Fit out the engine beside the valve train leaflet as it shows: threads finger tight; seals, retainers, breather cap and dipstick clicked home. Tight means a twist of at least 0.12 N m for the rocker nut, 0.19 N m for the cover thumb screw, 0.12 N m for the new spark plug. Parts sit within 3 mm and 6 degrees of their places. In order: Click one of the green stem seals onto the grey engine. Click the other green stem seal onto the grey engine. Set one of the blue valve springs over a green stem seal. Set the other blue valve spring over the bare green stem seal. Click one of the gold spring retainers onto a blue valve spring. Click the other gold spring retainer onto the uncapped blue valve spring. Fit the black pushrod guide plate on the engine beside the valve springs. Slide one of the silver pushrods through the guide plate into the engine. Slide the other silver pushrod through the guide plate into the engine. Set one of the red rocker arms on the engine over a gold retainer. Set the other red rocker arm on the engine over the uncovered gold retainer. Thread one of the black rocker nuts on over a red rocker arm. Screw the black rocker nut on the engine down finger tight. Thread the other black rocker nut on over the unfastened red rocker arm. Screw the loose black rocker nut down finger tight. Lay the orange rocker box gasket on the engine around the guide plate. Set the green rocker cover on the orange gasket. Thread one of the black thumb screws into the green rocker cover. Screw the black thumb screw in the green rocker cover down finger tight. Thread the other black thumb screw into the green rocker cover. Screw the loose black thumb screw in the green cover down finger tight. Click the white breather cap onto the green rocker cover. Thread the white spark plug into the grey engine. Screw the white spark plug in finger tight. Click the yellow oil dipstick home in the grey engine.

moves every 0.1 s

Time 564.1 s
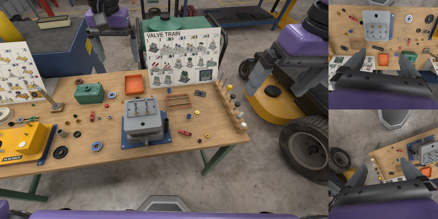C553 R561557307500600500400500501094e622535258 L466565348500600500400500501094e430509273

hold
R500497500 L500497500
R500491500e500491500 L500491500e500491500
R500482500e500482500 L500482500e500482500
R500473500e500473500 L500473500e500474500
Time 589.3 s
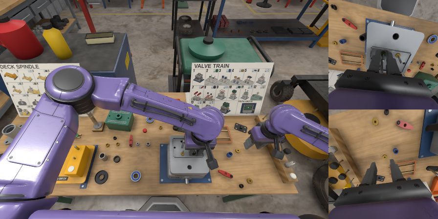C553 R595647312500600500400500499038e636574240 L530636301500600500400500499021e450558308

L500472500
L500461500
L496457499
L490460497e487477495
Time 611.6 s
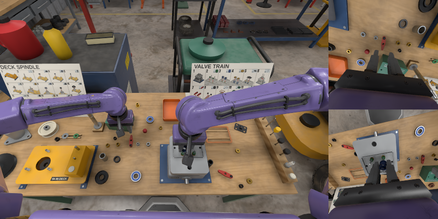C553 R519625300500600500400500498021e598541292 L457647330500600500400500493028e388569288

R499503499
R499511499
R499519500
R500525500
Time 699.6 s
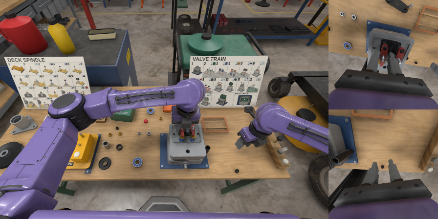C553 R585647313500600500596500527031e635572248 L519629322500600500600500502028e436581309

L496470501500497500500e497481502
L489469504500494500503e491482501
L475476508499489500500
L459486513499485500500
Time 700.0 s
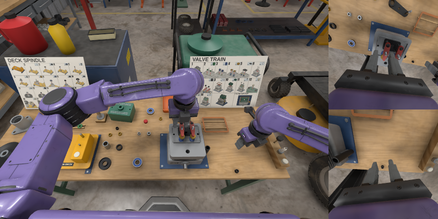C553 R585648313500600500596500527031e634572249 L515621324500600500600500509031e434577310

L444499518499482500500e450498492
L435509521500480500500e445503488
L430517522500478501500e442509483
L429522522500477501500e443510479
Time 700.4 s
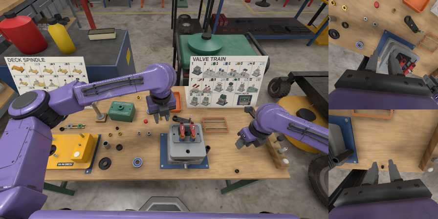C553 R585647313500600500596500527031e635572248 L495623330500600500595500531031e418576306

L430526522500475501500e447512476
L431529522500475501500e451512474
L432531522500474500500e455513472
L433534521500475500500e459513471
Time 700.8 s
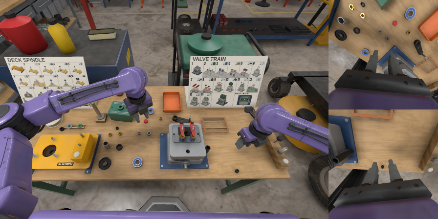C553 R585647313500600500596500527031e635572248 L474632337500600500583500555031e402580298

L434536520500476500500e464514471
L435538520500478501500e469514472
L436540520500479501500e474513474
L437543520500480501500e478512476
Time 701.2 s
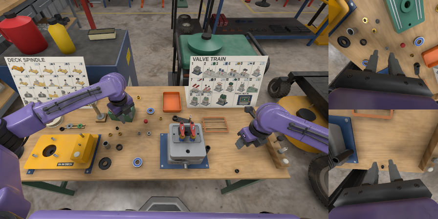C553 R585647313500600500596500527031e635572248 L454643343500600500568500574031e391584290

L441548519500482500500e483513479
L446551517500483500500e489516483
L459551513501486500500
L472546508501488501500
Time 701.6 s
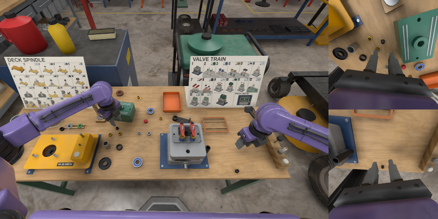C553 R585647313500600500596500527031e635572248 L438659348500600499553500585031e387589284

L485536504
L493525502
L498514501
L500508500
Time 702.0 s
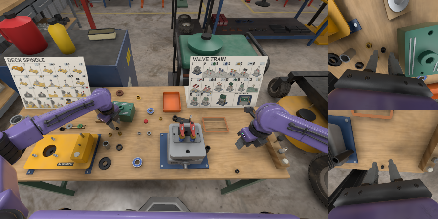C553 R585647313500600500596500527031e635572248 L435667349500600500549500587031e387592283

hold
hold
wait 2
L500506500500498500500
L499513500500496500500
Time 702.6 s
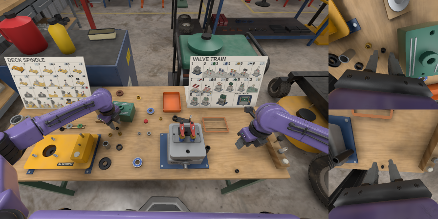C553 R585647313500600500596500527031e635572248 L435668349500600500549500587031e388592283

L499519500
L499520500500497500500e504510500
L500516500
L500511500
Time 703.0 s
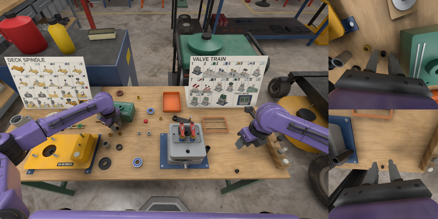C553 R585647313500600500596500527031e635572248 L435674349500600500546501589031e389594283

L500506500
hold
hold
L500500500500500500469
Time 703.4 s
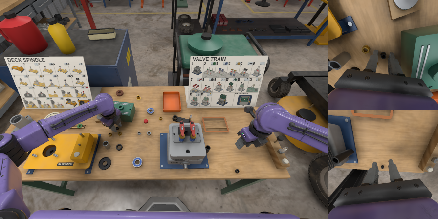C553 R585647313500600500596500527031e635572248 L435675349500600500545500589031e389595283

hold
hold
hold
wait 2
L501490499500496500500
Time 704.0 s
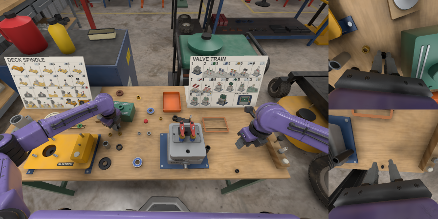C553 R585647313500600500596500527031e635572248 L435675349500600500545500589013e389595284

L505480498500491500500
L515466495500481500500
L527458491500471500500e499486505
L540454487500462500500e503486509
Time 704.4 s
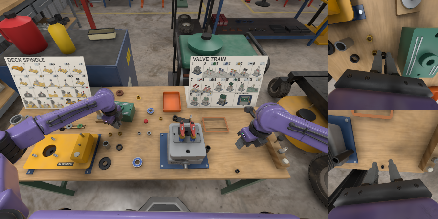C553 R585647313500600500596500527031e635572248 L440665347500600500526500597013e388592284

L549454484499457500500e509487514
L555456482499454500500
L558458481499452500500
L560460480500449500500
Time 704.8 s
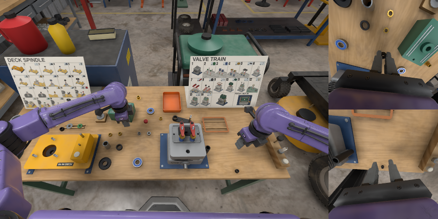C553 R585647313500600500596500527031e635572248 L457652342500600500476500597013e391587289

L561460480500446500500e525477526
L560460480500443500500e530476527
L560460480499441500500e532474526
L560460480500440500500e537469526
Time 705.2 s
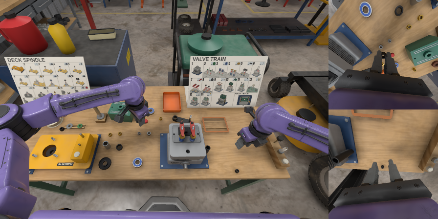C553 R585647313500600500596500527031e635572249 L476639336500600500425500566013e400580297

L560461480500440499500e539464525
L560460480500442499500e543459521
L560461480500444499500e547457518
L560461479499446500500e550457514
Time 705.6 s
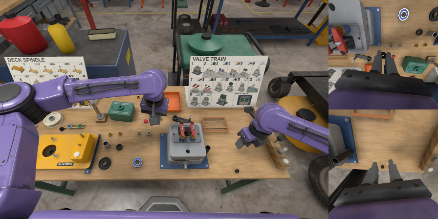C553 R585647313500600500596500527031e635572249 L495627330500600500400500510013e413567305

L560462479500448500500e553458510
L559468480500450500500e553460505
L556475481500451499500e552464501
L545489485500457499500e542474499
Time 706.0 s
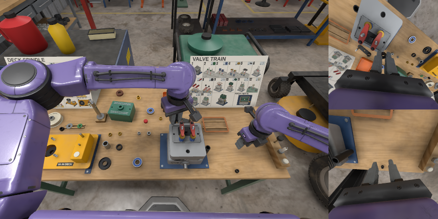C553 R585647313500600500596500527031e635572249 L513617324499600500410499457013e430554307

L531501489500465499500e530486499
L517510494500478499500
L507512498
L502510500
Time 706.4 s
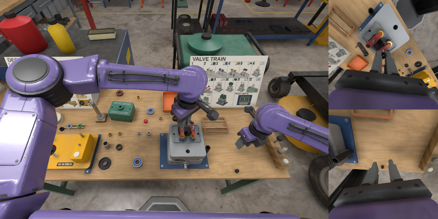C553 R585647313500600500596500527031e635572248 L519619322500600500423500436013e437551307

L500507500
hold
hold
hold
hold
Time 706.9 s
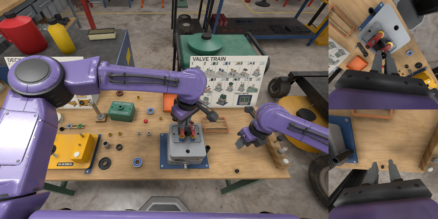C553 R585647313500600500596500527031e635572248 L519621322500600500423500436013e437552307

L500501500
L500502500
L500504500
L500505500
L500506500
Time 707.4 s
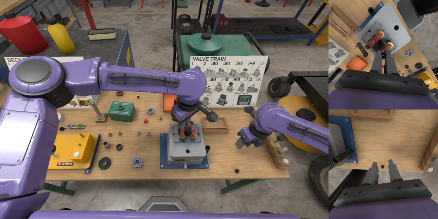C553 R585647313500600500596500527031e635572248 L519622322500600500423500436013e438552307

L500505500
L500504500
hold
hold
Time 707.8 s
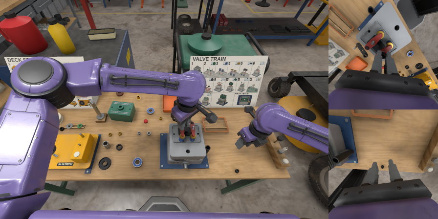C553 R585647313500600500596500527031e635572248 L519623322500600500423500436013e438553308

hold
L500502500
L500503500
L500505500
L500505501500503500500e500507502
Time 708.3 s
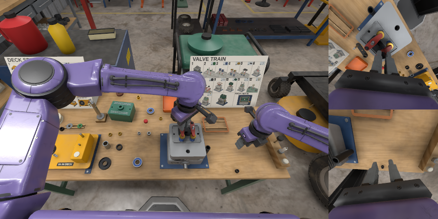C553 R585647313500600500596500527031e635572248 L519624322500600500423500436013e438553308

L500504501500523500500e498513503
L500502501500545500500e496520504
L500501501500564500500e497527505
L500501501500573500500
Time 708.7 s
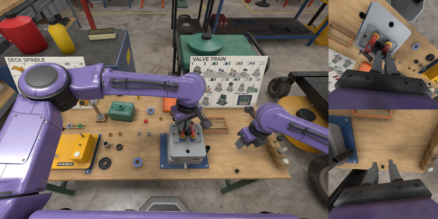C553 R585647313500600500596500527031e635572249 L519625322500600500405500467013e437558309

R500500500 L500501501500576500500e497532504
L500501501500577499500
L500501501500578499500e498532502
L501501501500578499500e500529501
